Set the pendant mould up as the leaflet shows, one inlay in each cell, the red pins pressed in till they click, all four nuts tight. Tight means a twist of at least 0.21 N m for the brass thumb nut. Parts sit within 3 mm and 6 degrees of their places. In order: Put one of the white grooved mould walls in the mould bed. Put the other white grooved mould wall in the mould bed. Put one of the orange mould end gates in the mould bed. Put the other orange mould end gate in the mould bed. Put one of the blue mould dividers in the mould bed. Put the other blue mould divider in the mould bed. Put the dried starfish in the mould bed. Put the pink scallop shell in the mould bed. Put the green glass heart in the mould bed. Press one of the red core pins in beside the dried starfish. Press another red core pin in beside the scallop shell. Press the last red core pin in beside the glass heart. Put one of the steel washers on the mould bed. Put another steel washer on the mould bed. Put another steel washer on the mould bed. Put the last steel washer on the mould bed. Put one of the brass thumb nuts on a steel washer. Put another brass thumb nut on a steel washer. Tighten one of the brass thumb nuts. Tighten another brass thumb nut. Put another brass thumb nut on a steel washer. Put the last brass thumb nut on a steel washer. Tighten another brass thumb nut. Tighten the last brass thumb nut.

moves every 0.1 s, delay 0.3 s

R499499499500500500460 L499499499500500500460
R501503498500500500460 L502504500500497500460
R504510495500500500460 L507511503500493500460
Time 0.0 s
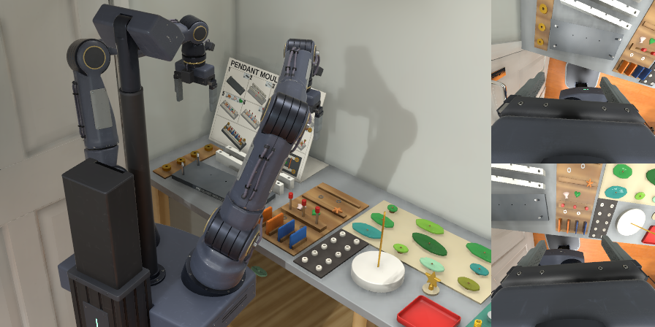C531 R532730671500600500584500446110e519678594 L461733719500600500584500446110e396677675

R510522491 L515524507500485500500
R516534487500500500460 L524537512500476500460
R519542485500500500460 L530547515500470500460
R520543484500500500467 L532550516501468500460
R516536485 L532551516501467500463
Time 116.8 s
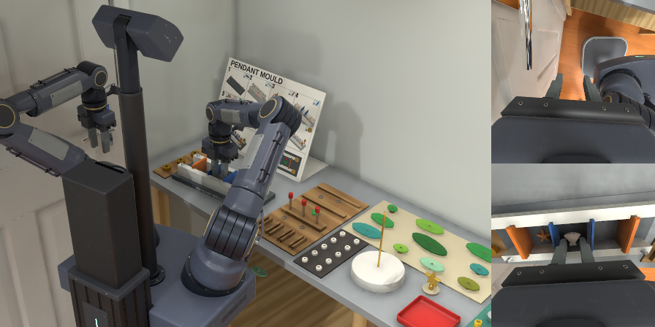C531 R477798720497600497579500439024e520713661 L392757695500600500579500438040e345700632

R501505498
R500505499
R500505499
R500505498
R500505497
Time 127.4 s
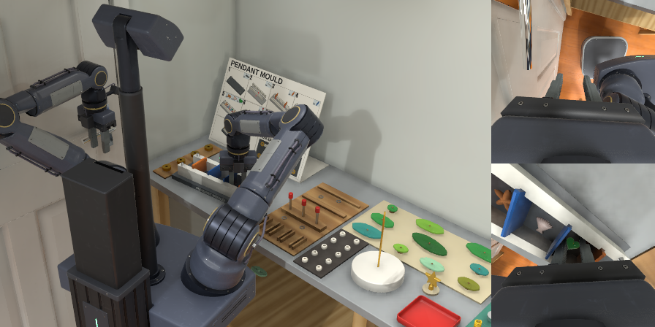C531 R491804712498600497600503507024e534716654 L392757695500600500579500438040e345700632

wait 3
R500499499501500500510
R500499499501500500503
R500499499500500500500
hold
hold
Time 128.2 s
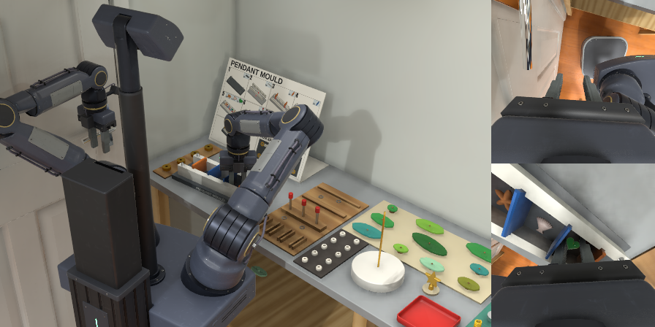C531 R491804712497600497600503507024e534716654 L392757695500600500579500438040e345700632

hold
hold
hold
hold
R501497499
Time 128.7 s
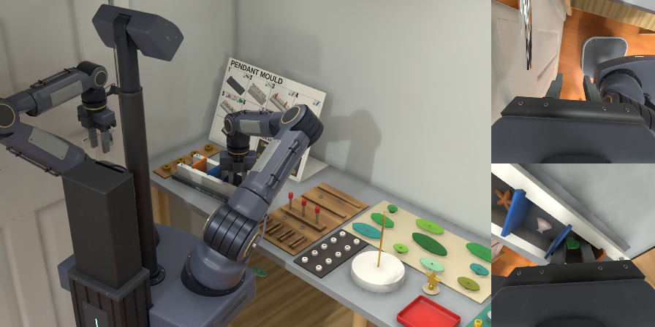C531 R491804712497600497600503507027e534716654 L392757695500600500579500438040e345700632

R501493499
R500485499
R500477499
R501470499
R502466498500501500500
R510469492500505500500
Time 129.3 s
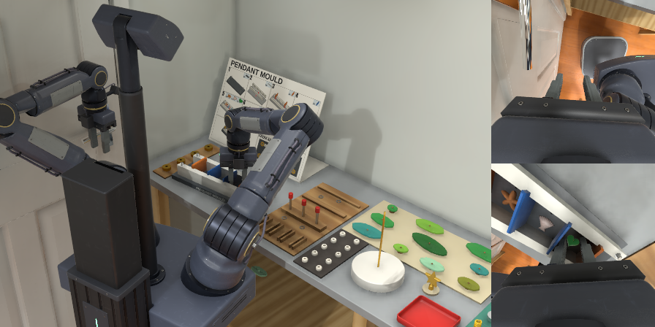C531 R491798712497600497600503507027e534713653 L392757695500600500579500438040e345700632

R520476486500510499500
R534486477500518499500e517485469
R545494470501524499500e520484461
R551499466501526498500e518483456
R551499466501526498500e513484456
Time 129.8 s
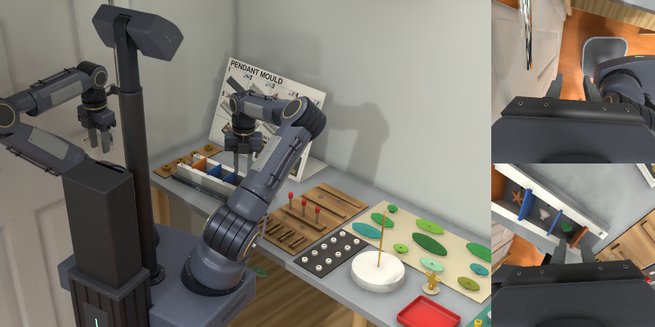C531 R499785707498600497600502492027e537705642 L392757695500600500579500438040e345700632

R549499468501526499500e509486459
R545500470501524499500e506487463
R534500477500518499500
R521500485500511499500
R510499493500505500500
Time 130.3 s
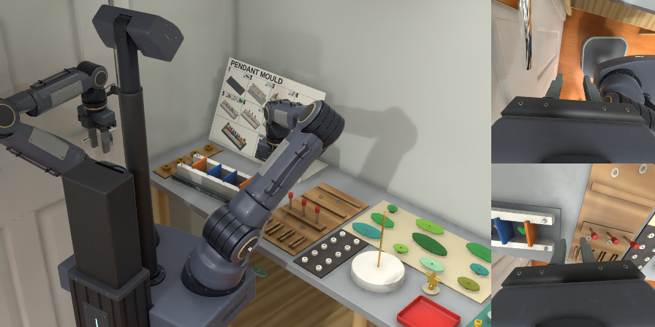C531 R525785691500600500585500447027e543697620 L392757695500600500579500438040e345700632

R503499497
hold
hold
R500503500
R500507500
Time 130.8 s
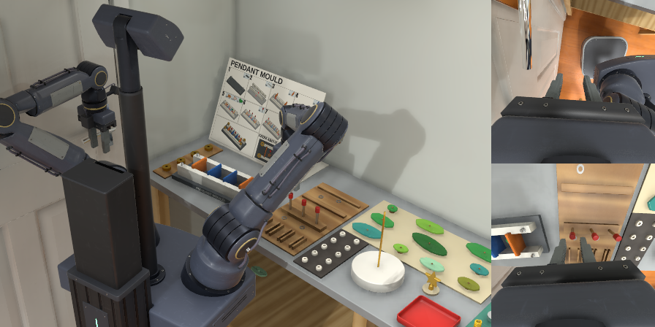C531 R531785687500600500579500439027e544695616 L392757695500600500579500438040e345700632

R499512500
R499514500
R500514500
R500512499
R500509499
R500505499
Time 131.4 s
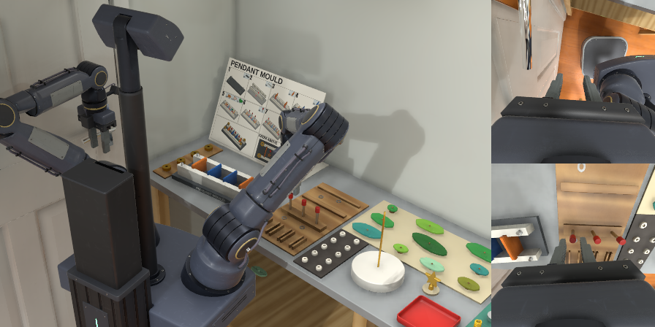C531 R531790687500600500579500439027e545697618 L392757695500600500579500438040e345700632

R500502499
hold
hold
R500499499500501500473
hold
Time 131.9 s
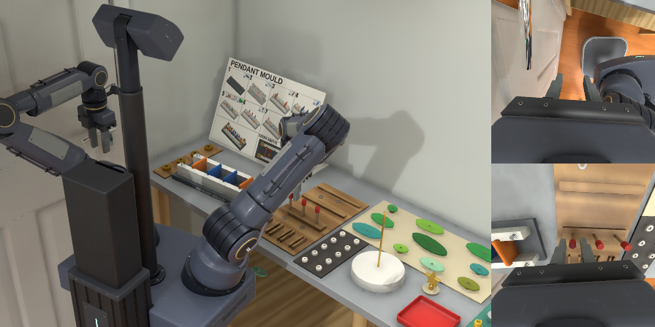C531 R531794687500600500579500439027e546698619 L392757695500600500579500438040e345700632

hold
hold
hold
hold
hold
hold
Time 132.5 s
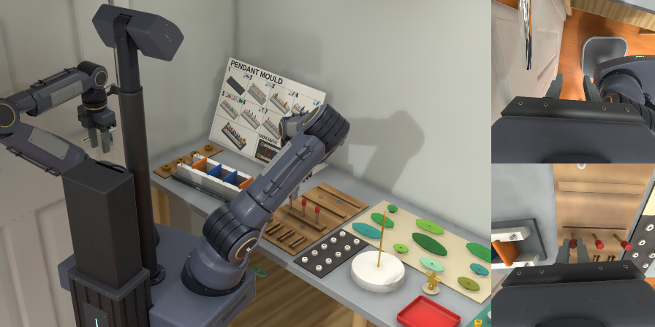C531 R531794687500600500579500438013e545698619 L392757695500600500579500438040e345700632

R499495500
R499489500
R498479500
R496473502
R487474509e494496502
R477479517e494500513
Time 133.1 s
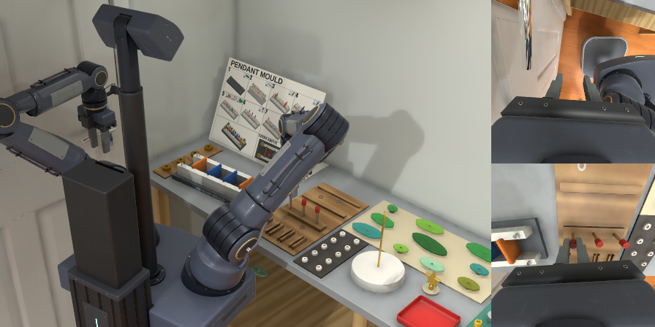C531 R531789687500600500579500438013e544697618 L392757695500600500579500438040e345700632

R466486526e491504527
R457491533e488506536
R453494536e484509541
R453494536e480510541
R453494535e477511540
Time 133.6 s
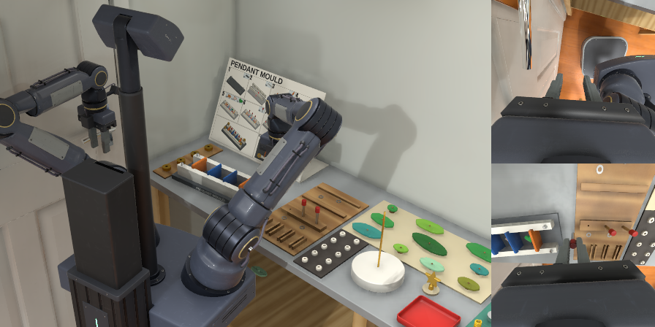C531 R517779698500600500579500438013e540697627 L392757695500600500579500438040e345700632

R453494535e474511539
R453494535e470513538
R454494534e466514536
R454494535e462516536
R455495534e460518533
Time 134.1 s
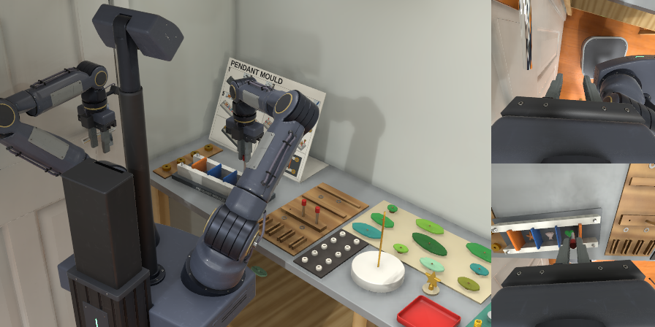C531 R490776719500600499579500438013e526703649 L392757695500600500579500438040e345700632

R463502527e465518527
R471509521e472518521
R485516512
R494522504
R499520500
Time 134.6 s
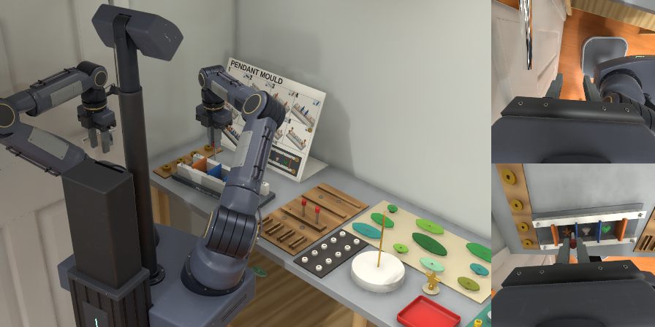C531 R471777734500600499579500438013e507712665 L392757695500600500579500438040e345700632

R500512499
R500505498
R500501498
hold
hold
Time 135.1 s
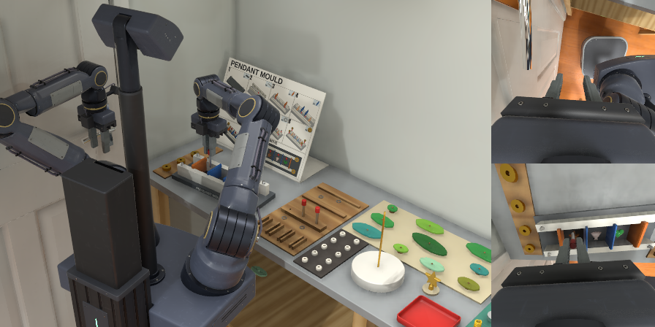C531 R469785735500600500579500438013e507716667 L392757695500600500579500438040e345700632

hold
R501500499
R501502499
R501503499
R501504499
R500505500
R500505499
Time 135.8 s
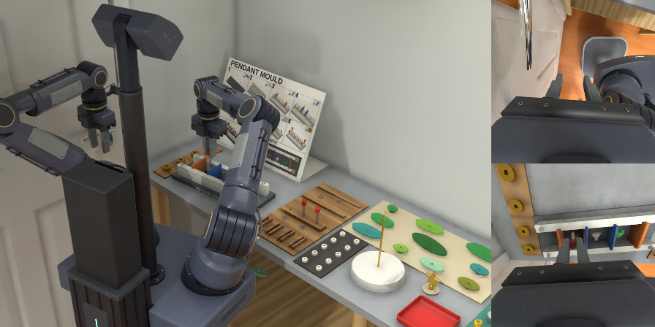C531 R469786735500600500579500438013e507716667 L392757695500600500579500438040e345700632

R500505499
R501504499
R501505499
R501505499
R500505498
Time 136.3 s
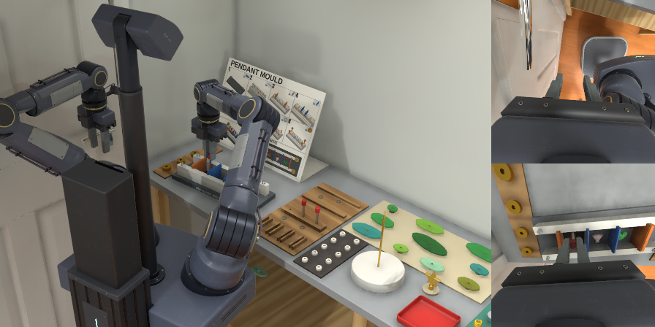C531 R469789736500600500579500438013e507717668 L392757695500600500579500438040e345700632

R500504498
R500504499
R500505499
R500506499
R500507499
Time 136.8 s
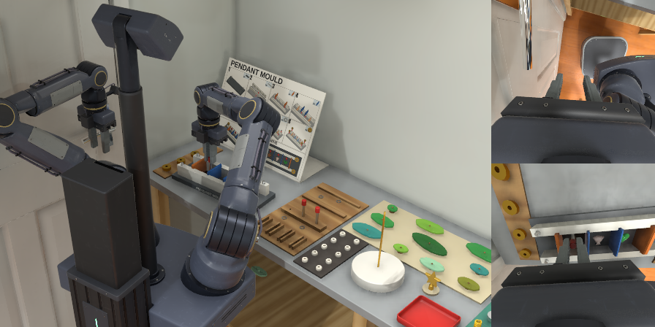C531 R469792735500600500579500438013e507718668 L392757695500600500579500438040e345700632

R500509499
R500509499
R500509499
hold
R500504499
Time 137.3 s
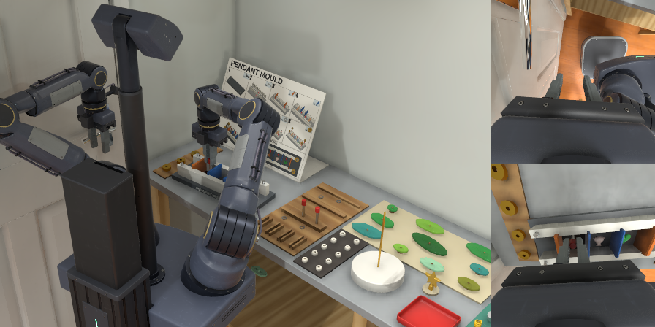C531 R469794736500600500579500438013e507719669 L392757695500600500579500438040e345700632

R500502499
R500500499
R500499499
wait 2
R500499499501499500510
R500499499500499500509
R500499499500500500500
hold
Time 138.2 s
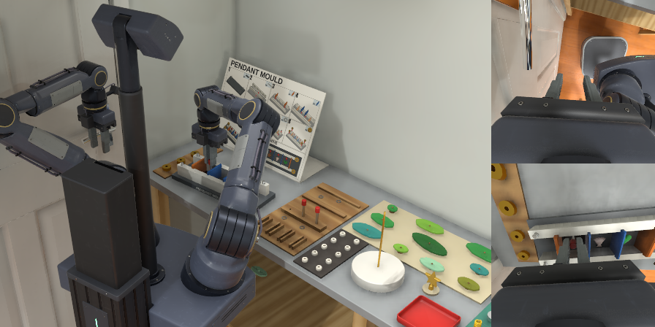C531 R469794736500600500579500439013e507719669 L392757695500600500579500438040e345700632

hold
hold
R501497499
R501493498
R500486499
R500479499
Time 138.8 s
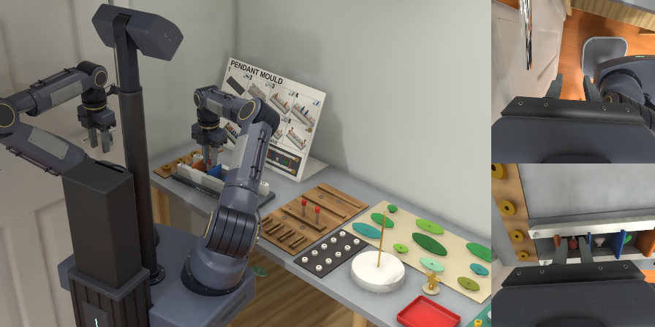C531 R469794736500600500579500439022e507719669 L392757695500600500579500438040e345700632

R502482501500500500506e500498499
R504494503
R504504503
R502503501
hold
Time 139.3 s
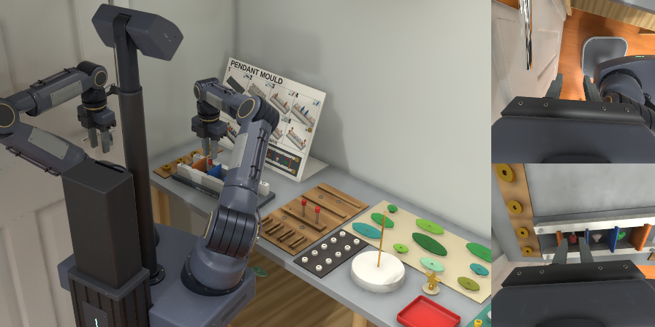C531 R470786736500600500579500439022e507717668 L392757695500600500579500438040e345700632

hold
hold
hold
R501499499500500500472
hold
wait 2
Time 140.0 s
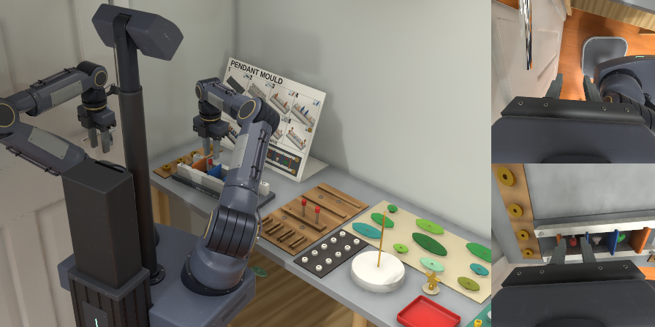C531 R470788737500600500579500439028e506718668 L392757695500600500579500438040e345700632

hold
hold
hold
hold
hold
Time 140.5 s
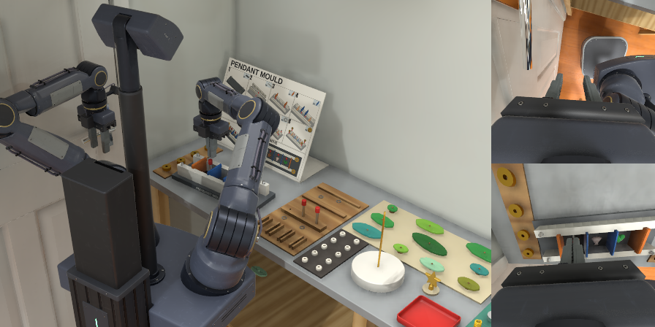C531 R471788737500600500579500439000e506718669 L392757695500600500579500438040e345700632

hold
R498496496
R495491493
R492486489
R490485486
R491496488
R494509491
R497524495
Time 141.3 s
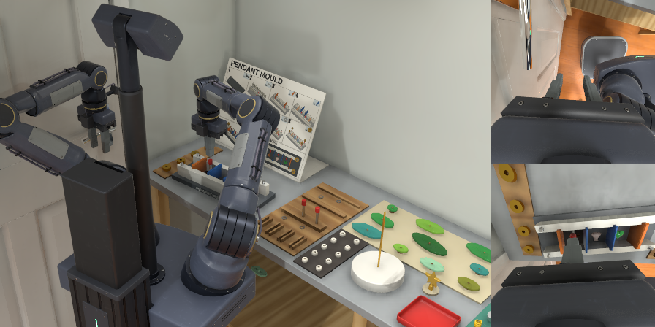C531 R468784734500600500579500439000e506714666 L392757695500600500579500438040e345700632

R499530498
R500531499
R501526499e504512505
R501520499e504510503
R501514499e502507502
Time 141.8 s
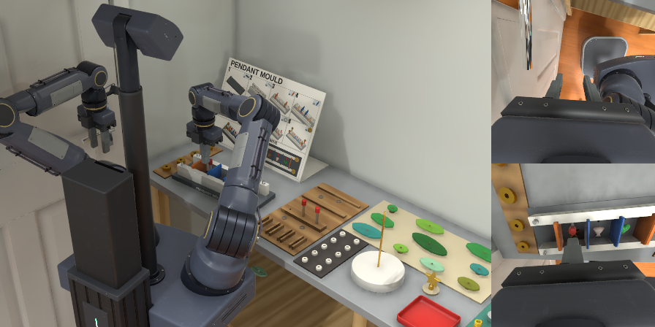C531 R466793731500600500579499439000e507717668 L392757695500600500579500438040e345700632

R500508499e500504502
R500504498
R499502498
R498501497
R497501496
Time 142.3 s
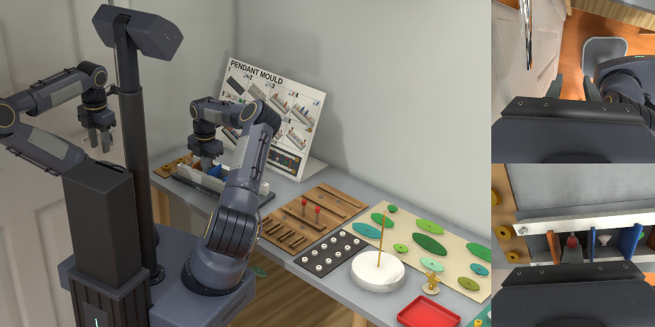C531 R466802731500600500579500439000e508720669 L392757695500600500579500438040e345700632

R496501496
hold
hold
hold
R499496497
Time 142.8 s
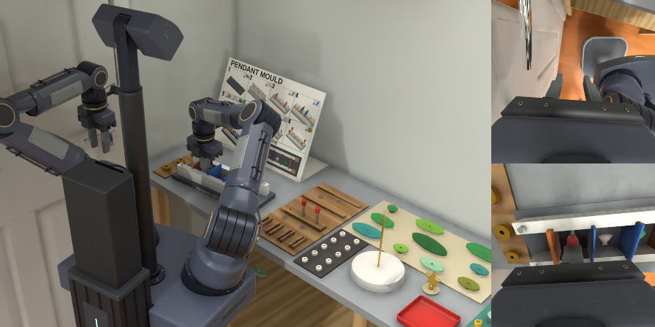C531 R465802731501600500579499439000e507720669 L392757695500600500579500438040e345700632

R499489498
R500476499
R501466499
R503466501
R505473504500501500528
R509486509
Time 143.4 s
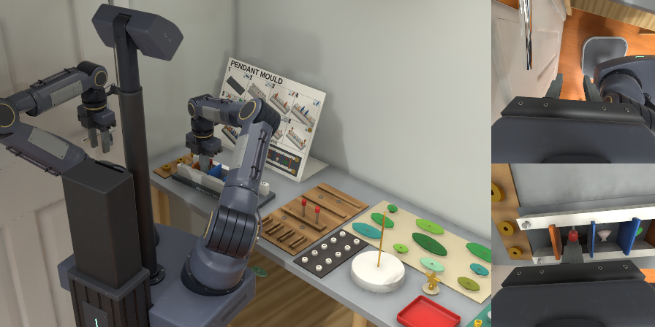C531 R465793731500600500579500439000e507716667 L392757695500600500579500438040e345700632

R513497513
R512504512
R509504508
R504502503
R501500500501500500500
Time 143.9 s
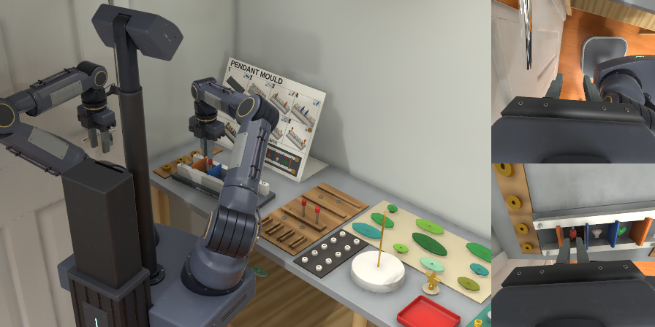C531 R469787735500600499578499438026e506716668 L392757695500600500579500438040e345700632

R500499499
hold
hold
hold
R507499492500500500497e511499496
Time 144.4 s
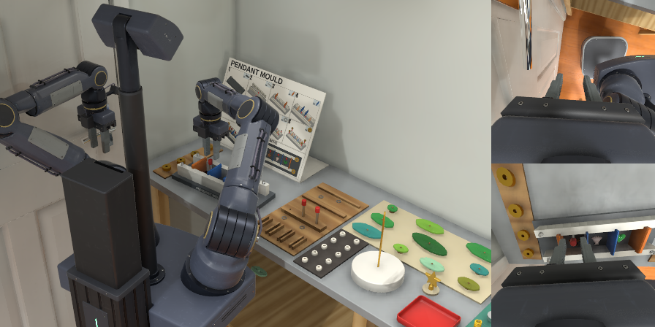C531 R471788737500600500579500438028e506717668 L392757695500600500579500438040e345700632

R516498485500500500497
R531498474
R541497464
R548497458
R549497456e541480460
R551497456
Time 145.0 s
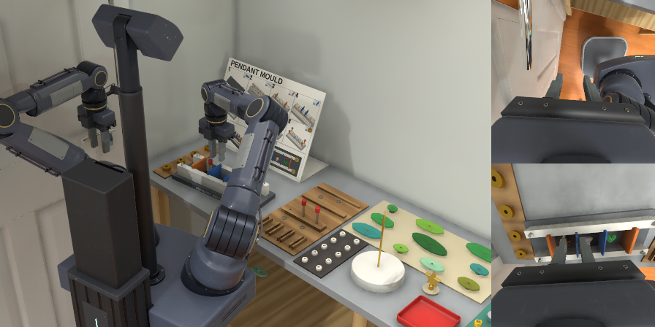C531 R480788730500600500579500438025e519711660 L392757695500600500579500438040e345700632

R550497456
R550497456
R549497456e524487453
R551497455
R549497457
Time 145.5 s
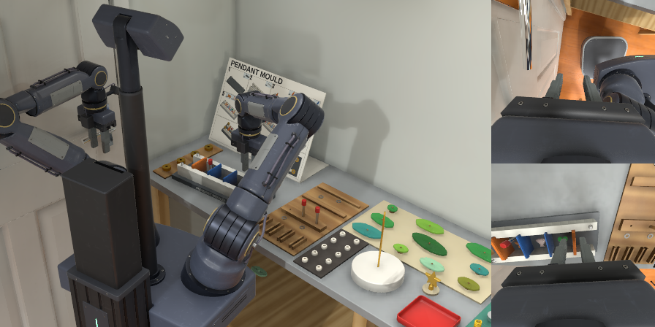C531 R506786707500600501579500438025e537700637 L392757695500600500579500438040e345700632

R549497457
R544497461
R535498469
R522498480e503498481
R510499491e503501491
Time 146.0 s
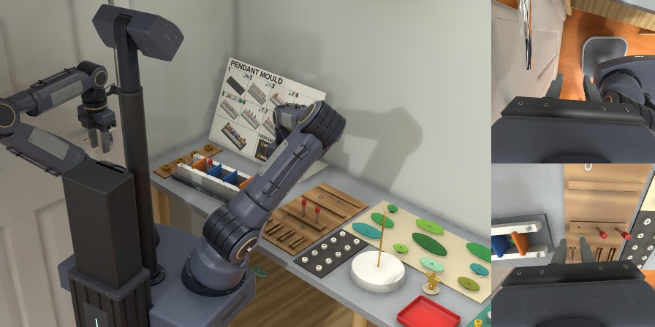C531 R534785683500600500579500438025e543694612 L392757695500600500579500438040e345700632

R503500497
hold
hold
R500503500
R500507501
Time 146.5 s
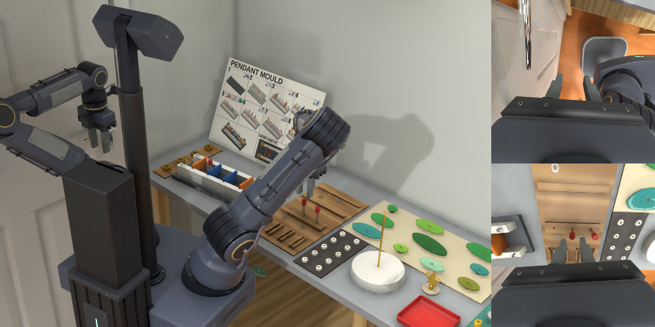C531 R540785677500600500579500438025e544693606 L392757695500600500579500438040e345700632

R499511501
R499514500
R500514499
R500513499
R500509499
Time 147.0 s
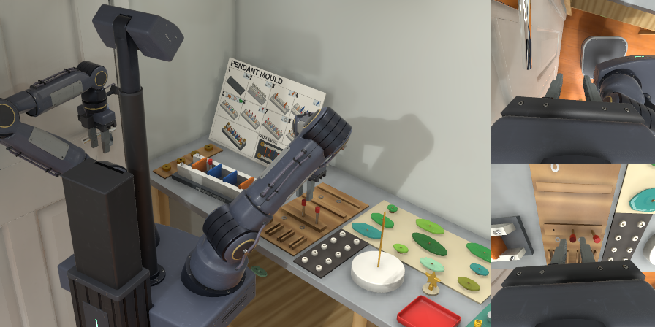C531 R540789678500600500579500438025e545695609 L392757695500600500579500438040e345700632

R500505499
R500502499
hold
hold
R500499499500500500475
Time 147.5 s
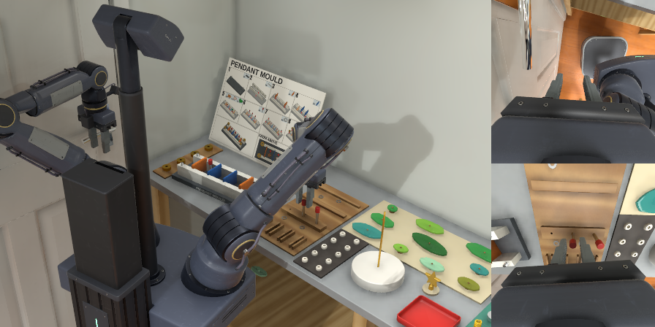C531 R540794678500600500579500438025e546696610 L392757695500600500579500438040e345700632

hold
hold
hold
hold
hold
hold
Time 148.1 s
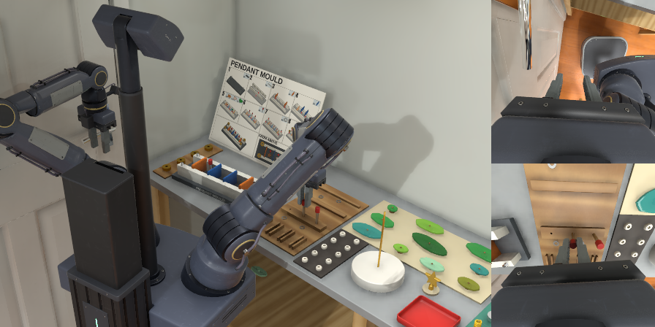C531 R541794678500600500579500438013e546696610 L392757695500600500579500438040e345700632

hold
R499494500
R498487500
R494480504
R487476510
R474479521
R462485530
R455489536e495507537
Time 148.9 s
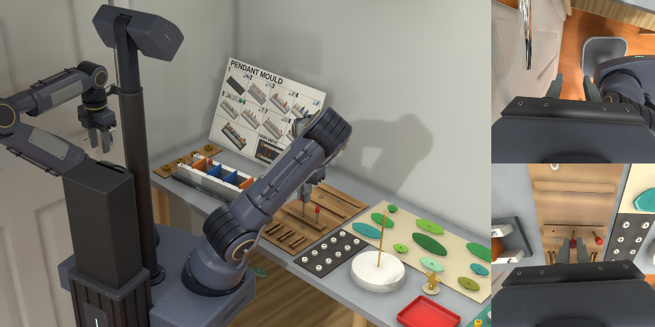C531 R539788679500600500579500438013e544694610 L392757695500600500579500438040e345700632

R454491537e492509539
R453491538e487509541
R452491538e483509541
R453490537e479509541
R454491537e475511540
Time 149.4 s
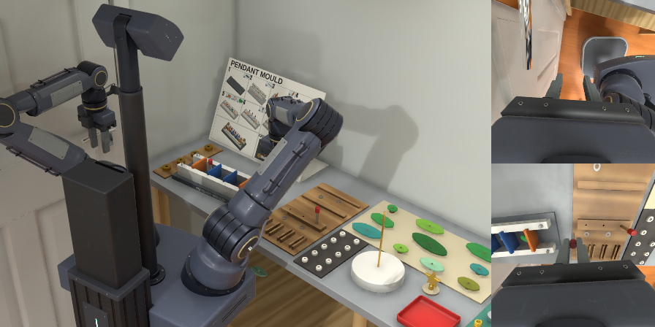C531 R518781696500600499579499438013e539697628 L392757695500600500579500438040e345700632

R454491537e472512539
R455492535e470513537
R460497531
R470505524
R483515513
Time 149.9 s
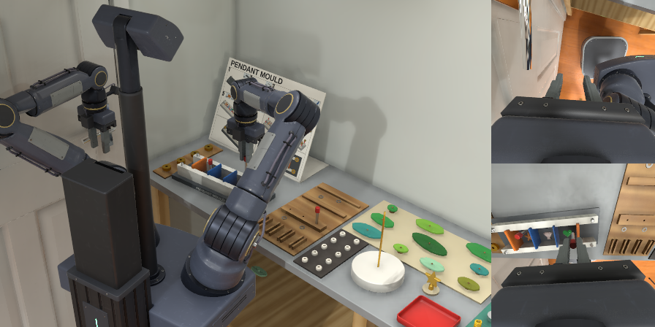C531 R493776717500600499579499438013e525703650 L392757695500600500579500438040e345700632

R493522504
R499520500
R500513499
R500506499
hold
